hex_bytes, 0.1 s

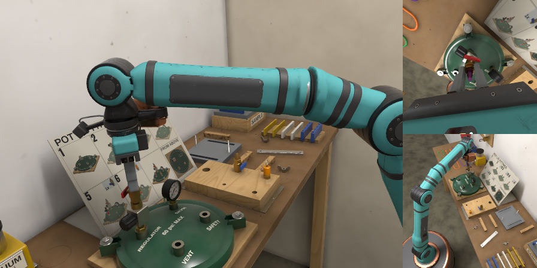R -179 347 607, 0 100 0, -27 0 96, 21. Camera 1429, -3 37 93, 100 8 0

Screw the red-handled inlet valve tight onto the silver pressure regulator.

7F78098008027FB7B2B39
